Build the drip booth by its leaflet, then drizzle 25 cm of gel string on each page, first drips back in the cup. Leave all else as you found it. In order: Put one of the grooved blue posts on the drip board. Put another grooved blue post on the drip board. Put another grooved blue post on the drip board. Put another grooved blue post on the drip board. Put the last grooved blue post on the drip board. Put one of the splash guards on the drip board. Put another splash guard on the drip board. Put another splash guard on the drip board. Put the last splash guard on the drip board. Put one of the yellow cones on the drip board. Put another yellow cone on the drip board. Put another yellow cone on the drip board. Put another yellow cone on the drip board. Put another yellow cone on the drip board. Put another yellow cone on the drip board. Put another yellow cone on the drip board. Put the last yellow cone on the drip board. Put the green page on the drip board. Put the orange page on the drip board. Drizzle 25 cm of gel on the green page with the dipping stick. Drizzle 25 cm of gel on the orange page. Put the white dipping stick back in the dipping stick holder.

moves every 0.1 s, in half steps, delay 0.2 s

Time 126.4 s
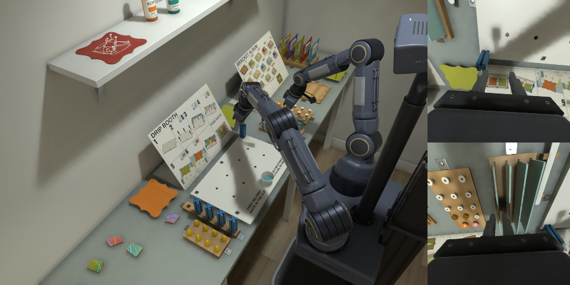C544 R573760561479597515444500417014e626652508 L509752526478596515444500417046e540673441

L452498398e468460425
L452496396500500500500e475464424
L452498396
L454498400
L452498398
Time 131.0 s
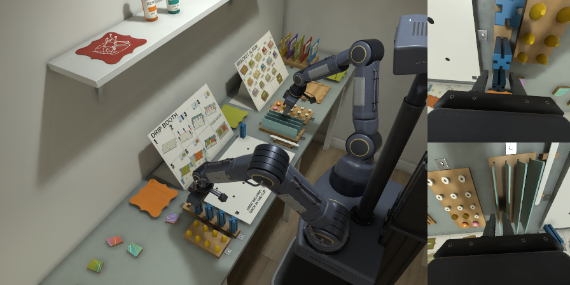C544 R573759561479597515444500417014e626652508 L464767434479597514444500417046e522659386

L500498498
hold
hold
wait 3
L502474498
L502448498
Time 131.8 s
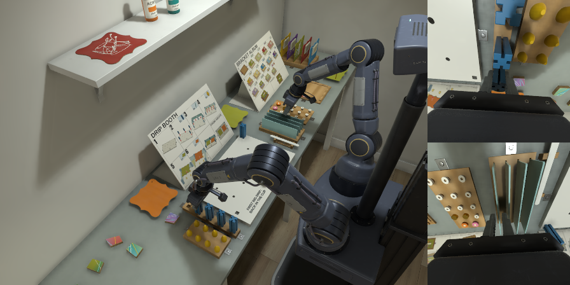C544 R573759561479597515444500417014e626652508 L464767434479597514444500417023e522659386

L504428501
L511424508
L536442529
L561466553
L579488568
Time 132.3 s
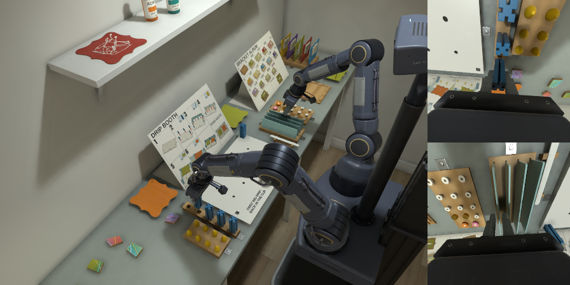C544 R573759561479597515444500417014e626652508 L466752435478597515444500417023e530654383

L586496573
L590500574
L590500574
L588500573
L590500576
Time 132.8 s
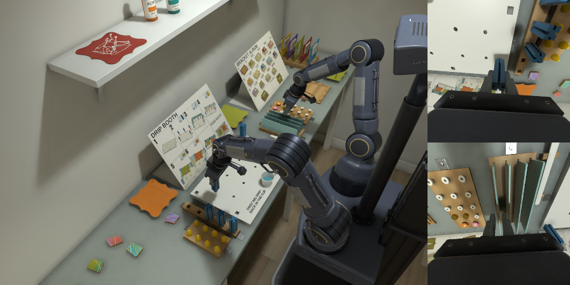C544 R573759561479597515444500417014e626652508 L487750453478597514444500417023e536651390

L588500573
L590500574e513502550
L590500576
L588500575
L588500573
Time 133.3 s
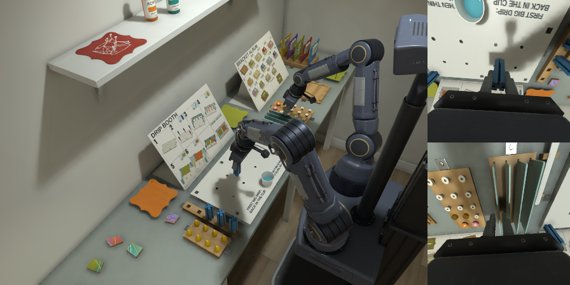C544 R573759561479597515444500417014e626652508 L510750472478597514444500417023e541651402

L588500573
L588500573
L588500573
L588500573
L588500573
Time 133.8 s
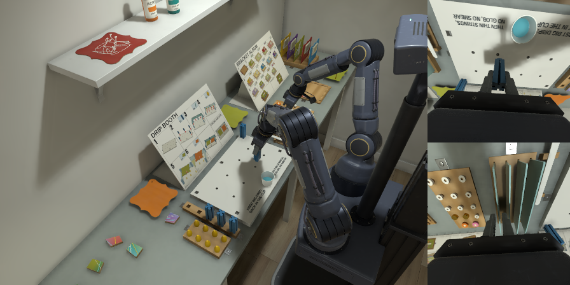C544 R573760561479597515444500417014e626652508 L533751492478597514444500417023e549653419

L585500571
L580500564
L562502549
L540506532
L518510513
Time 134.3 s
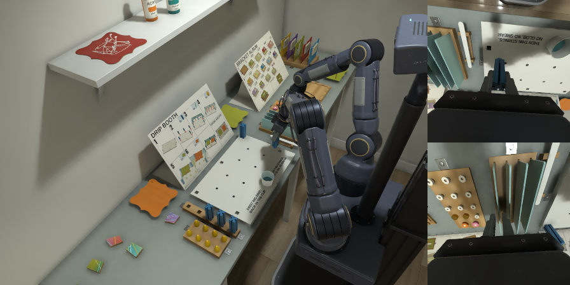C544 R573760561479597515444500417014e626652508 L555751511478597514444500417023e559659434

L506510503
L500508498
L500506498
hold
L501500496
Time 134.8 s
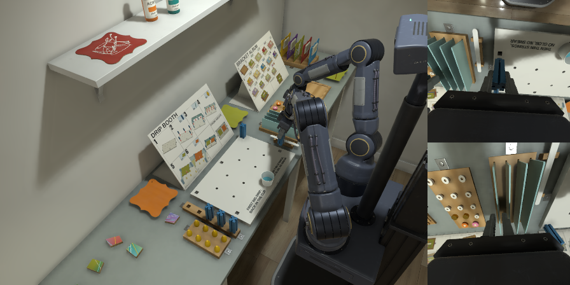C544 R573760561479597515444500417014e626652508 L558754514479597514444500417023e561661436

hold
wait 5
L499498496
hold
hold
hold
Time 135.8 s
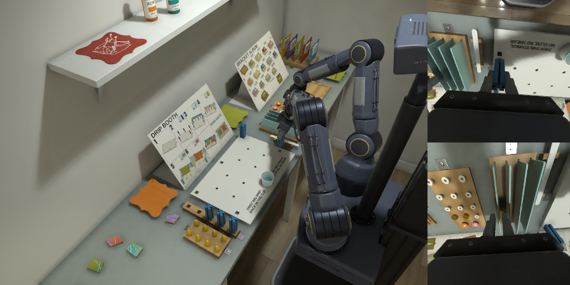C544 R573760561479597515444500417014e626652508 L558754513479597514444500417023e561661436

L500530498
L501556496
L501548496
L503522496
L503512496
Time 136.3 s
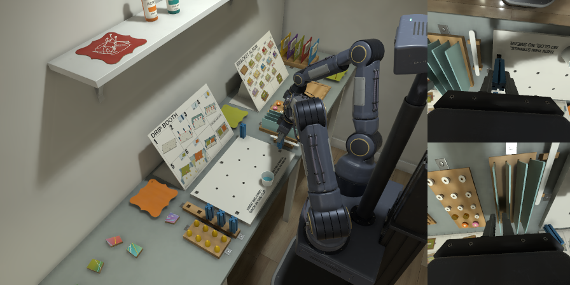C544 R573760561479597515444500417014e626652508 L558762513478597514444500417023e561663439

L500512498
L500518498
L498520498
L501512496
hold
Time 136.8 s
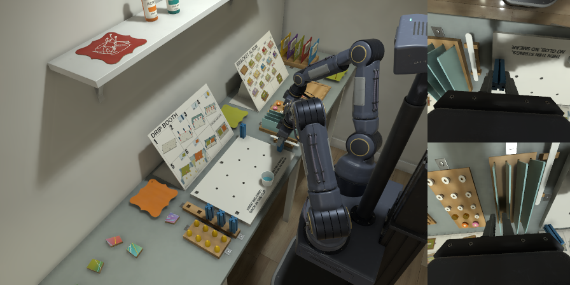C544 R573760561479597515444500417014e626652508 L558766513479597514444500417023e561665441

L501502496
hold
L501504496498500500523
hold
hold
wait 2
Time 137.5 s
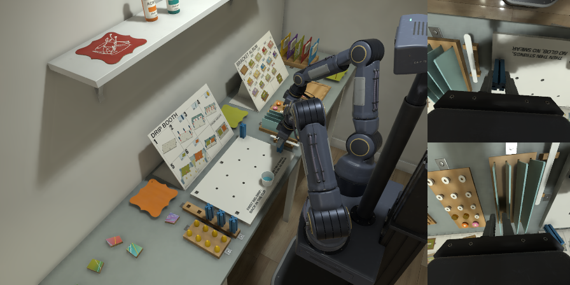C544 R573760561479597515444500417014e626652508 L558767513479597514444500417027e561665442

L500496498
L500492498
L500474498e491494491
L498452498
L493428491
